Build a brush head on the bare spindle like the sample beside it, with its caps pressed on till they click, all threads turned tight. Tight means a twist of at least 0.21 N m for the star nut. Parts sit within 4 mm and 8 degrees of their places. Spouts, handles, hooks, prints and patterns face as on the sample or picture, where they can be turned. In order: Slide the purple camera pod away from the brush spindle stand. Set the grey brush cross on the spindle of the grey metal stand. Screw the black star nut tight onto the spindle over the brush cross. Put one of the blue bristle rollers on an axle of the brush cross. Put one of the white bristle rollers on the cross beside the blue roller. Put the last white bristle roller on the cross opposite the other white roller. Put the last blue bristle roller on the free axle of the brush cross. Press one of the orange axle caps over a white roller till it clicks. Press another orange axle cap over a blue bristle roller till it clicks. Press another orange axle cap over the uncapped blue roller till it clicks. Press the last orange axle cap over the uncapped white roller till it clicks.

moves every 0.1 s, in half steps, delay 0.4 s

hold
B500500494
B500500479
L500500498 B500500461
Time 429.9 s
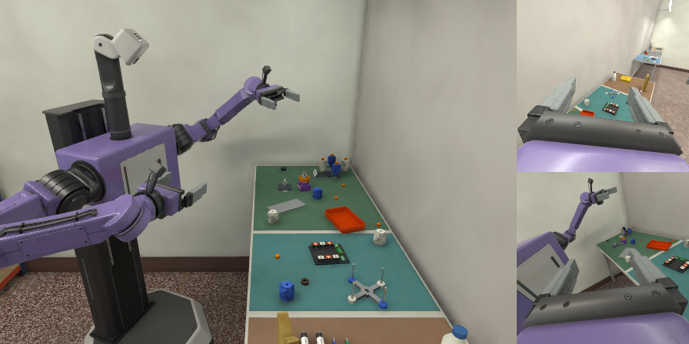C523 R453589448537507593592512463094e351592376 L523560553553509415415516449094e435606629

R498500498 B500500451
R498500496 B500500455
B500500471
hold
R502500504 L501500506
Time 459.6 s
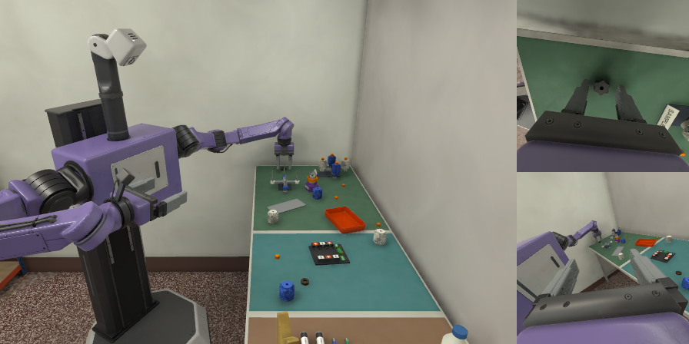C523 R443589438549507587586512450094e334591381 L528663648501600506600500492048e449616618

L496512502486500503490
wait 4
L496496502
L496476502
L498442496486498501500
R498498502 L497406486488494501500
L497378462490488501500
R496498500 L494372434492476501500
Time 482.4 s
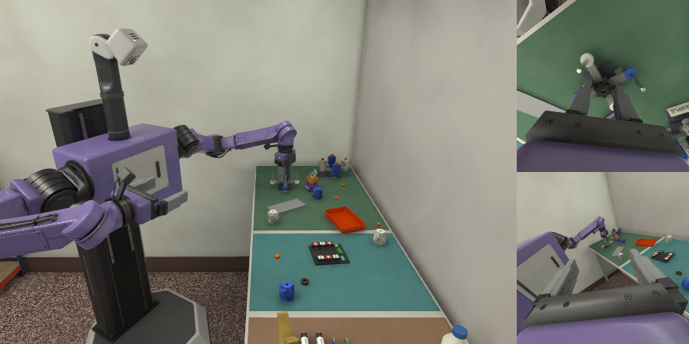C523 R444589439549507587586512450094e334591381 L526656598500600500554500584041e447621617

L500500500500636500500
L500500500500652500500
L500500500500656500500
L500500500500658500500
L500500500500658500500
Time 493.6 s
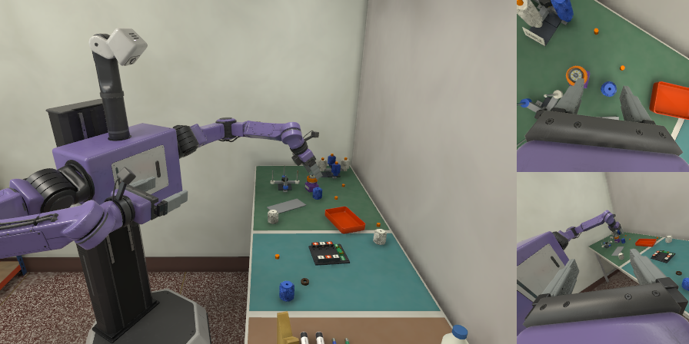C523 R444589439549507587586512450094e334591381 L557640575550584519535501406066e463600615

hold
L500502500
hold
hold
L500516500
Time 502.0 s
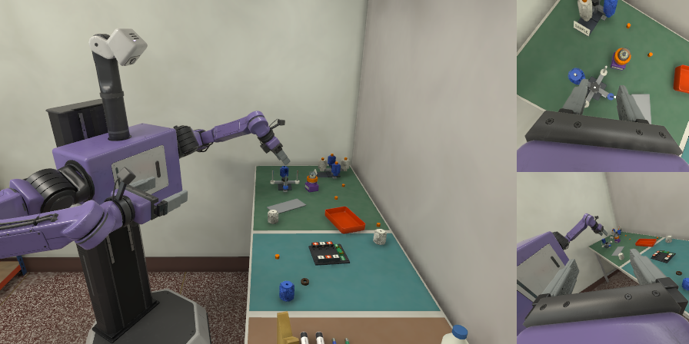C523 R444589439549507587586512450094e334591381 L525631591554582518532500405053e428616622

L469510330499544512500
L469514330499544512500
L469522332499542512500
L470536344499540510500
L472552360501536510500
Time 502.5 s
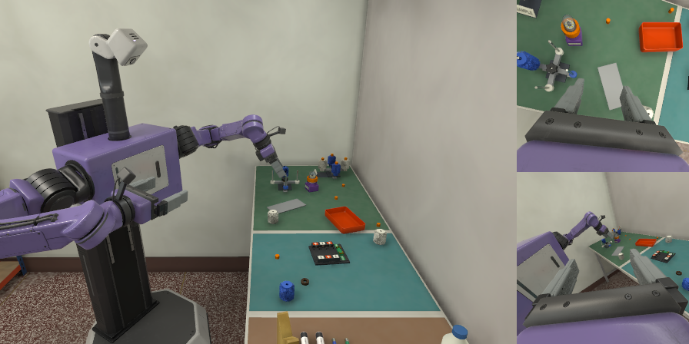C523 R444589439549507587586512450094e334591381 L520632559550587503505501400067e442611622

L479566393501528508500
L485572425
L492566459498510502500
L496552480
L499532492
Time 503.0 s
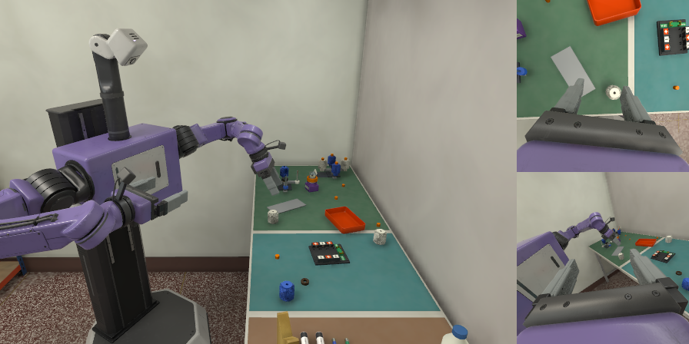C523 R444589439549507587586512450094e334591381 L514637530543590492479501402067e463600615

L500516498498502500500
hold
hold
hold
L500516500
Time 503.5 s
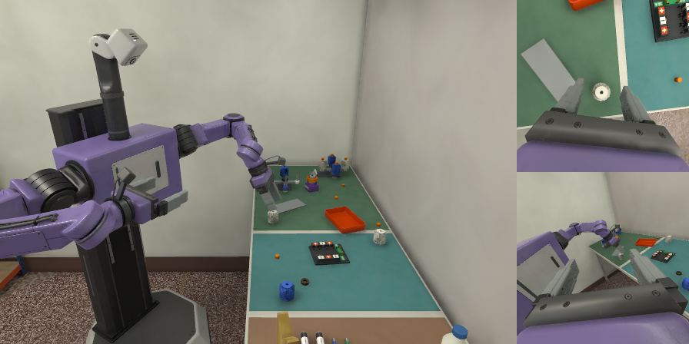C523 R444589439549507587586512450094e334591381 L513648523541590489473501404067e470596611

L500532498
L500548500
L500554500
L500550500
L500538500
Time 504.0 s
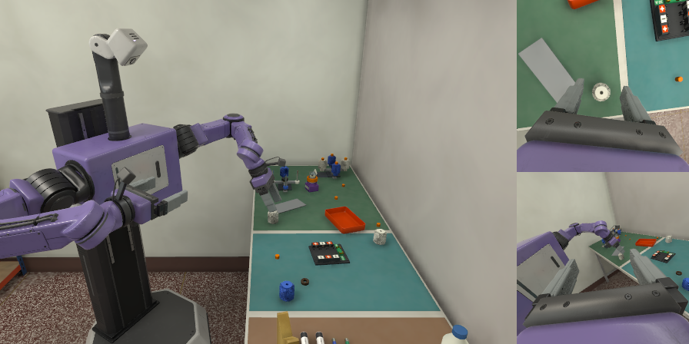C523 R444589439549507587586512450094e334591381 L513649523541591488473500404067e470596611

L500524500
hold
hold
hold
hold
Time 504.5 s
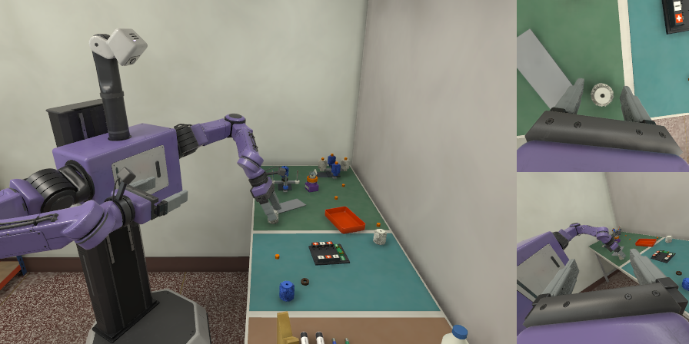C523 R444589439549507587586512450094e334591381 L513657523541591489473500404067e471596610

L498500500500500500460
L498500500500500500460
L500500500500500500460
L500500500500500500462
hold
hold
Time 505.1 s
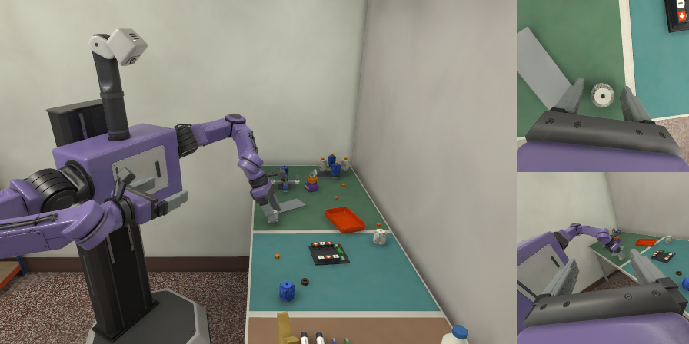C523 R444589439549507587586512450094e334591381 L513659523541591488473500404052e471596610

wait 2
L500484500
L502466504500498500500
L508442525500492500500
L515430553500484500500
L526428586500474500500
L532436614500466500500
L536446633500460500500e413544540
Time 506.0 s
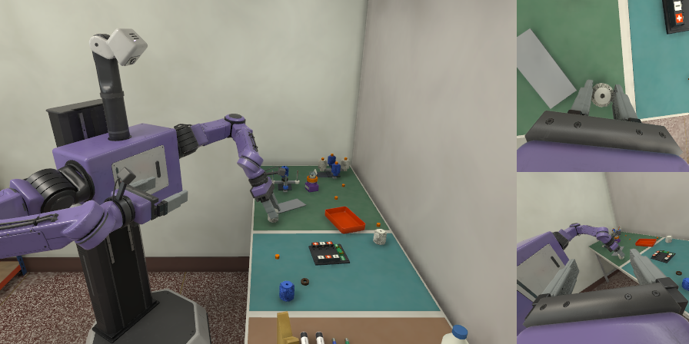C523 R444589439549507587586512450094e334591381 L513656523541590489473500404037e471596610

L535454645502458500500
L530458652502456502500
L520460655502454502500
L510460656502454500500
L498462657502452500500
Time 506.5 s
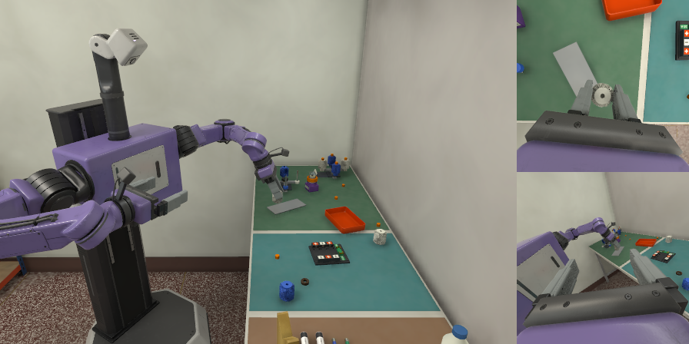C523 R444589439549507587586512450094e334591381 L518644540542590495490499400037e459603617

L486462656502454500500
L475464653502454500500
L471470645502456500500
L468480635502460500500
L472496615502466502500
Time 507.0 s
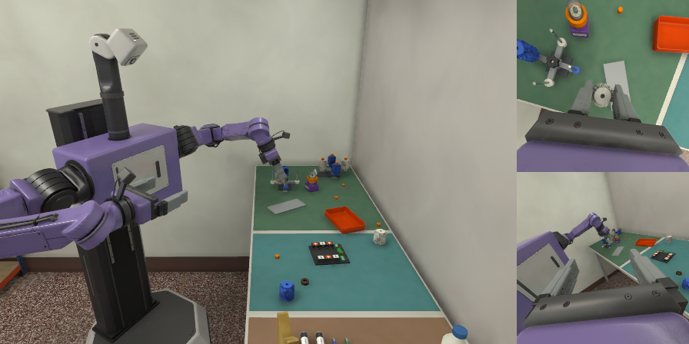C523 R444589439549507587586512450094e334591381 L521636568542591507519499402037e443610622

L478512592502472502500
L485522560
L493524533500490500500
L497518514
hold
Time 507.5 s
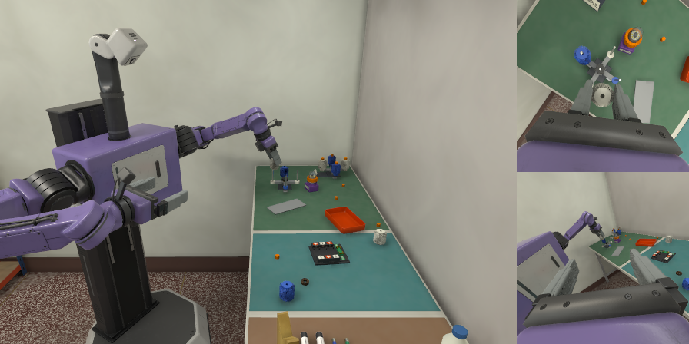C523 R444589439549507587586512450094e334591381 L516632594538591518543500410037e428613623

hold
L500502500
hold
hold
L500506500
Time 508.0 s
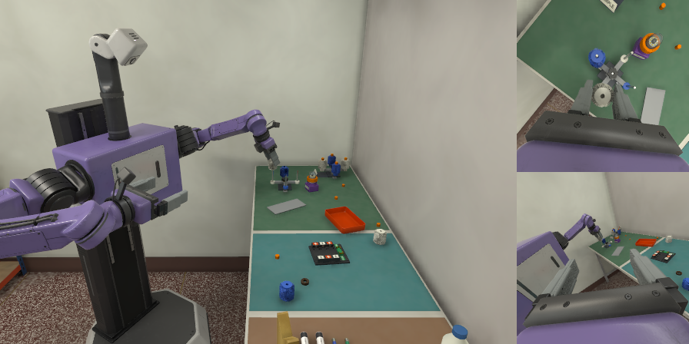C523 R444589439549507587586512450094e334591381 L514636599537591520548500412037e423614622

L500514500
L500522500
L500528500
L500540500
L500552500
L500558500
L500554500
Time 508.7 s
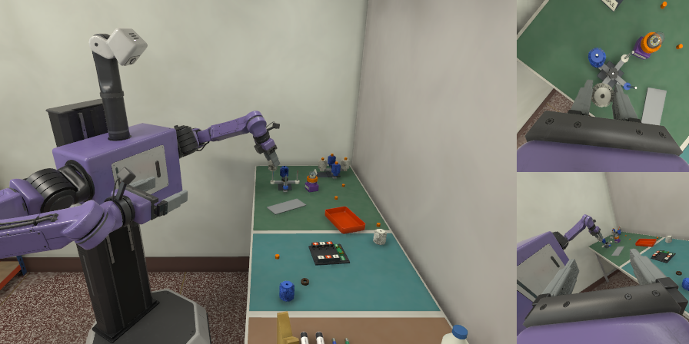C523 R444589439549507587586512450094e334591381 L515637599537591520548500413037e422615622

L500544500
L500532500
hold
hold
hold
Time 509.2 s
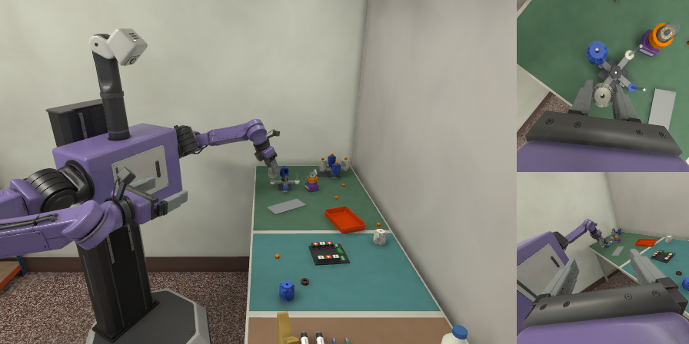C523 R444589439549507587586512450094e334591381 L515646599537591520548500413037e420618621

hold
hold
L498500500500500500515
hold
hold
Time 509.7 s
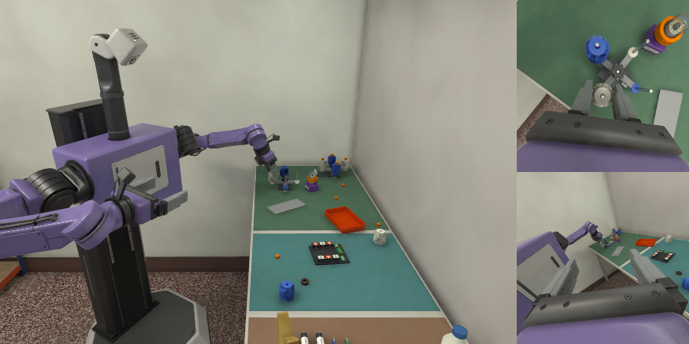C523 R444589439549507587586512450094e334591381 L515650599537591520548500412037e419619620

L500500500
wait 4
L500482500
L502464496
L513438483502504498500
L529422463502508498500
L552428433504516496500
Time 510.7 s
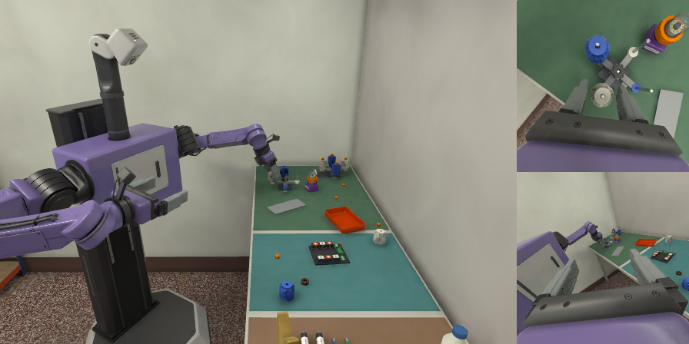C523 R444589439549507587586512450094e334591381 L515650599537591520548500412052e419619620

L574444407503522494500
L590466386503526492500
L600480377503530490500
L601488373503530490500
L601492371503532488514
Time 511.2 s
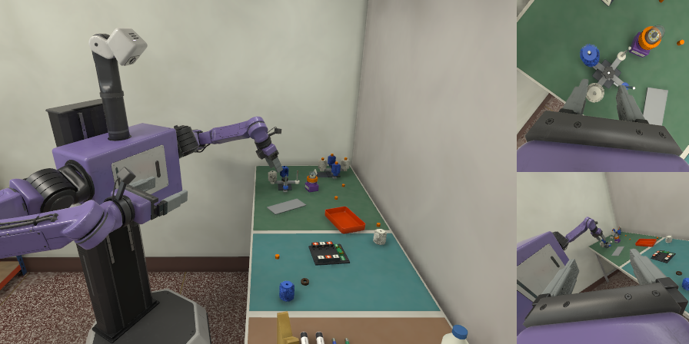C523 R444589439549507587586512450094e334591381 L517642597538590520547500412052e426615622

L601492369503532488500
L601494369503532488500
L601494369501532488500
L603494368501532488500
L601496369499532488500
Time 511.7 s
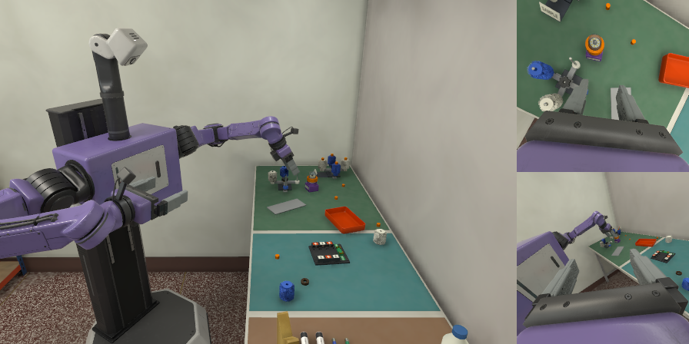C523 R444589439549507587586512450094e334591381 L535636574546587515529500404061e449608620

L601496367499532488500
L601496367499532488500
L601494367499532488500e584450404
L601494367497532488500e577462399
L601496367497534488500
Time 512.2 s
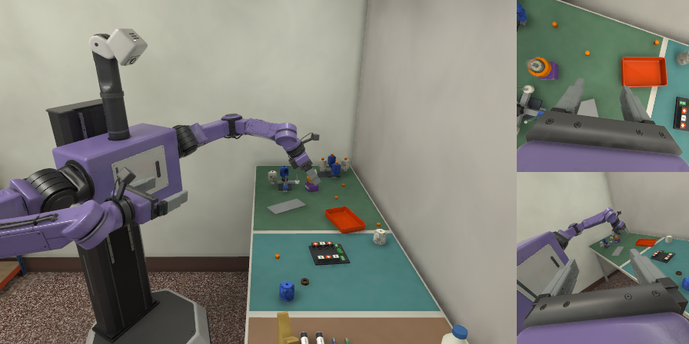C523 R444589439549507587586512450094e334591381 L554635549554584506509501400066e471595611

L600498365497534488500
L601498367497534488500
L600502365495532488500
L599510369495532488500
L592526377495530488500
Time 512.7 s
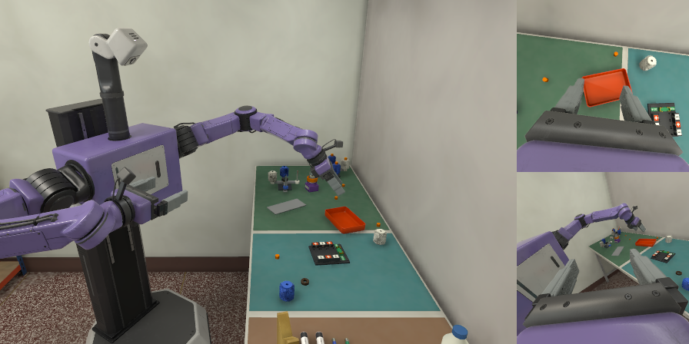C523 R444589439549507587586512450094e334591381 L573634525560580494489501401066e487584593

L581542392495526488500
L561558418497520490500
L543566446
L524560472498508496500
L513548489
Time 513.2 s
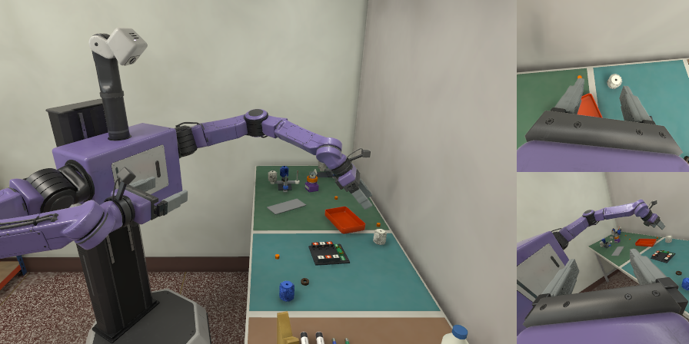C523 R444589439549507587586512450094e334591381 L591635500562576480469500405066e497584569

hold
hold
hold
hold
L500502502
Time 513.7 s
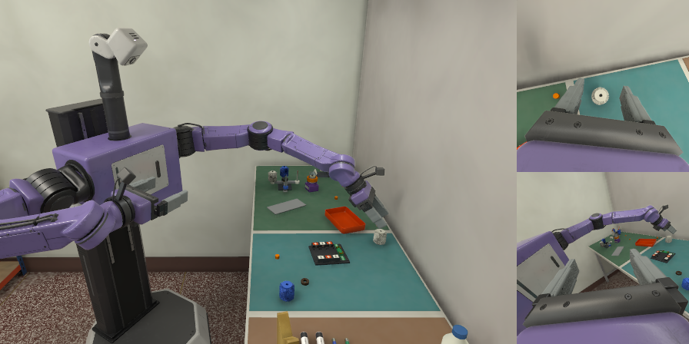C523 R444589439549507587586512450094e334591381 L599645489562574473461500408066e500592555

hold
hold
L500500500
L500508500
L500522500
L500540498
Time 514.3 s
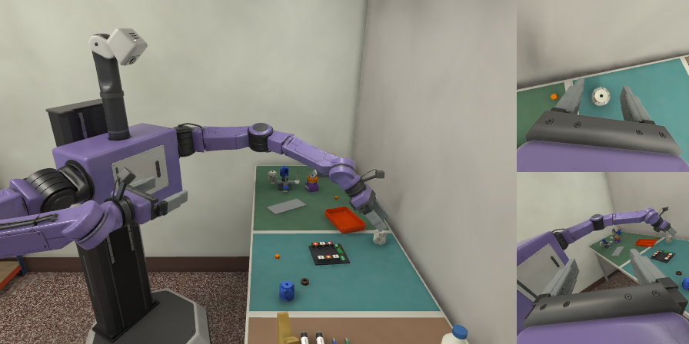C523 R444589439549507587586512450094e334591381 L600647489563573473460500408066e500593555

L500552498
L500554498
L500546500
L500530500
hold
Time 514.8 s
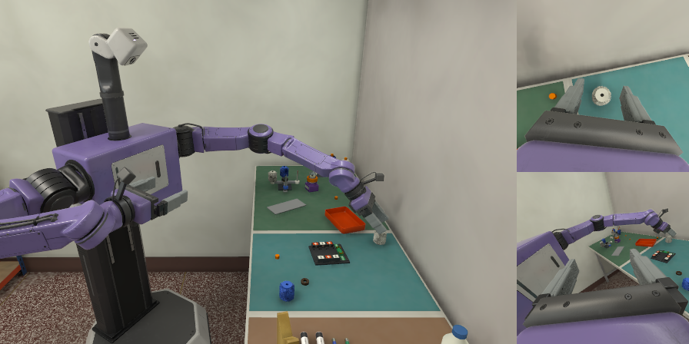C523 R444589439549507587586512450094e334591381 L600650489563573473460500408066e500594554

L500508500
hold
hold
hold
L500498500500500500460
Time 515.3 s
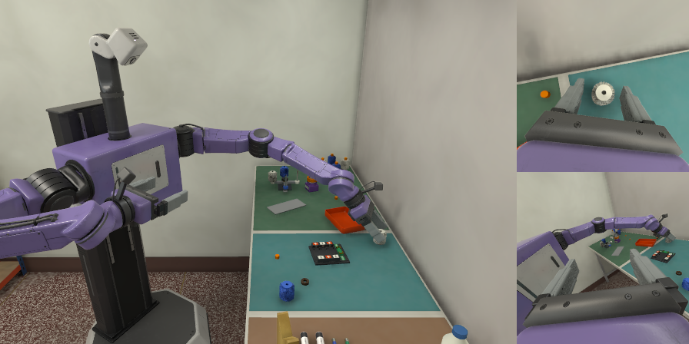C523 R444589439549507587586512450094e334591381 L600657489563573473460500408066e500598553

L500498500500500500460
L500498500500500500460
L500500500500500500490
L500500500500500500490
L500500500500500500490
hold
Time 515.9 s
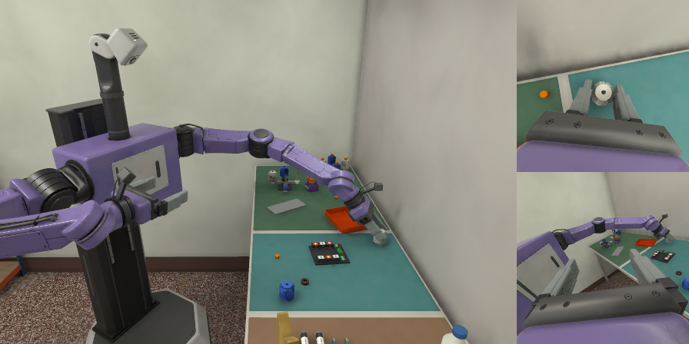C523 R444589439549507587586512450094e334591381 L600658489563573473460500408040e500598553

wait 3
L498482500
L498464502500498500500
L491436517500496500500
L481418536500492500500
L466412567500486500500
L450420595500480500500
L438438616500476500500
L431454629500474500500
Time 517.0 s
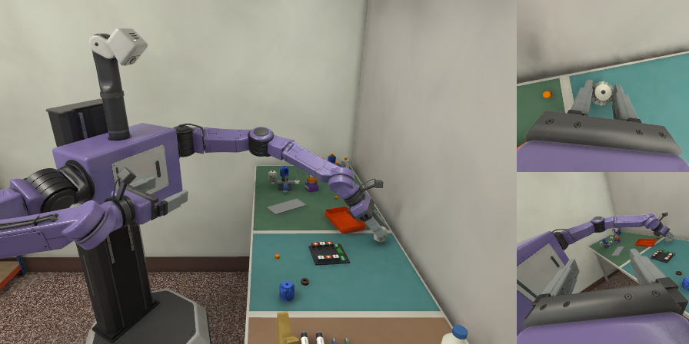C523 R444589439549507587586512450094e334591381 L600655489563573473460500408037e500596554

L428468637500472502500
L426476639500472502500
L426480639500470502500
L426484639500470502500
L426484641500470500500
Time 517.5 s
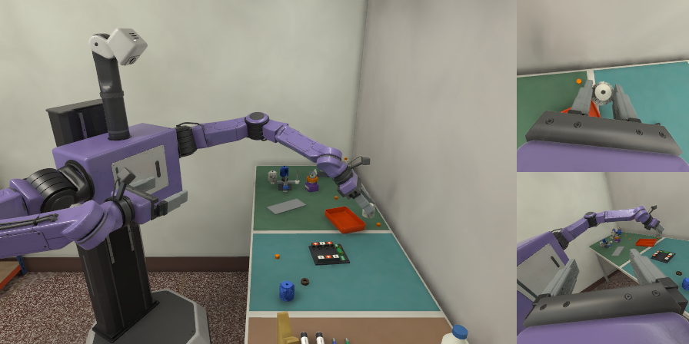C523 R444589439549507587586512450094e334591381 L593641503566573480470500405037e496586574

L426484641500470500500
L424484641500470500500
L424484641500470502500
L424482641502470502500
L424482641502470502500
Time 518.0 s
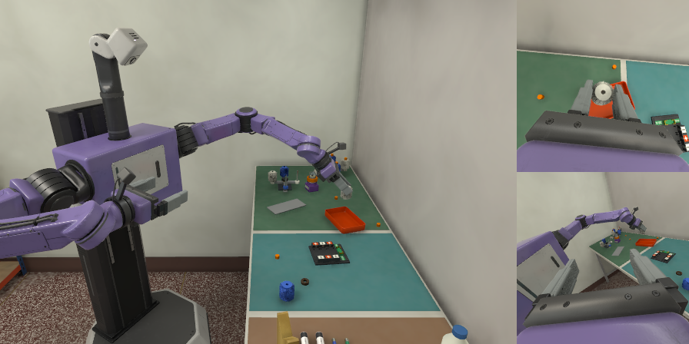C523 R444589439549507587586512451094e334591381 L578636531568573493490500401037e484587597

L424482641502470502500e399564557
L424484641500470500500e394560550
L424484643500470500500
L424486643502470500500
L428492637502472502500
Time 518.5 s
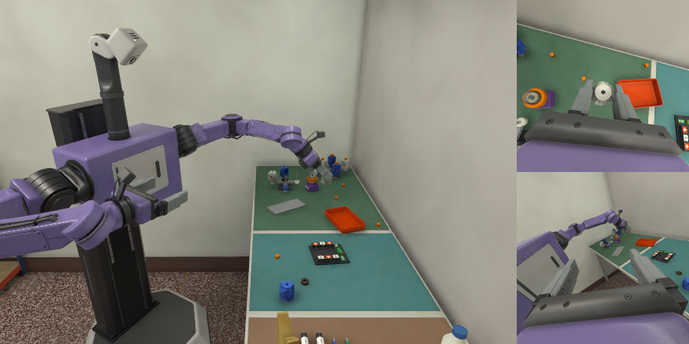C523 R444589439549507587586512450094e334591381 L564632557568573505508500400037e467598613

L433500626502474502500
L443512607502478502500
L455522584502482502500
L469528557
L483528532500492500500
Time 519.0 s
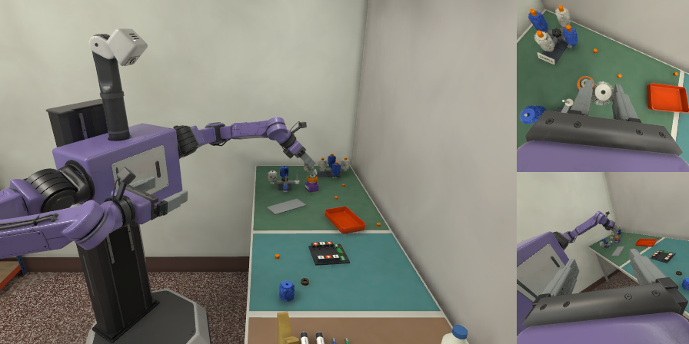C523 R444589439549507587586512450094e334591381 L550629583566573517526499403037e447608621

hold
hold
hold
L500502500
hold
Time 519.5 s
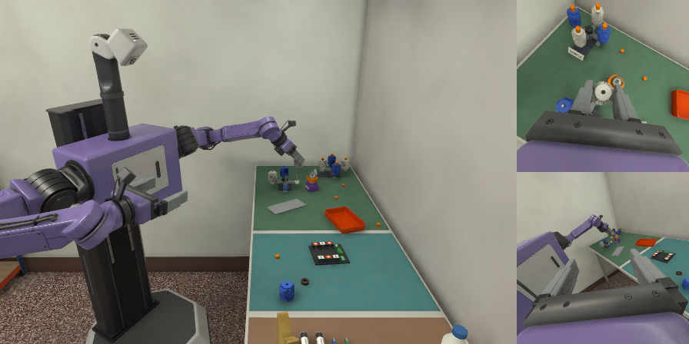C523 R444589439549507587586512450094e334591381 L542633598563573525536500407037e435613622

hold
L500508500
L500514500
L498522500
L498526500
L498538500
L500550500
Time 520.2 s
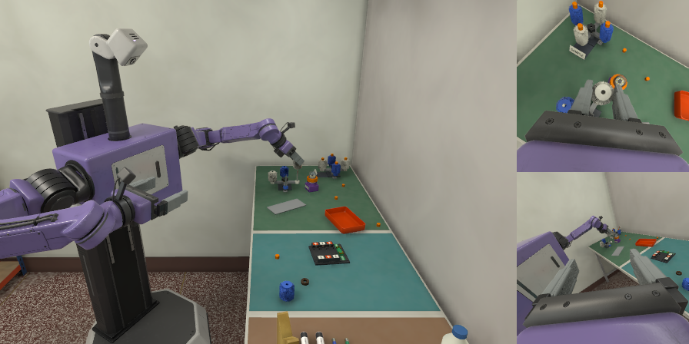C523 R444589439549507587586512450094e334591381 L542634599563573525537500407037e434614622

L500560500
L500560500
L498550500
L498538500
hold
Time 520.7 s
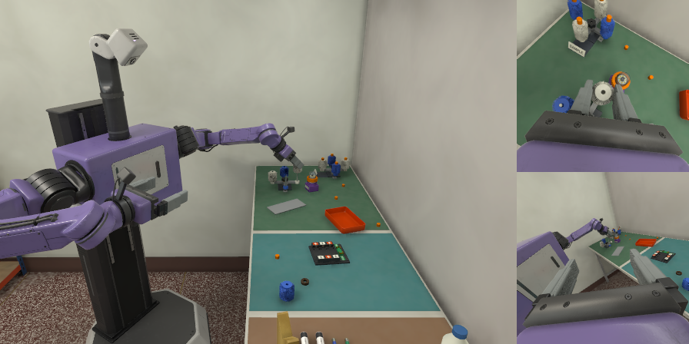C523 R444589439549507587586512450094e334591381 L542640599564573526537500407037e433615622

hold
hold
hold
hold
L498500500500500500515
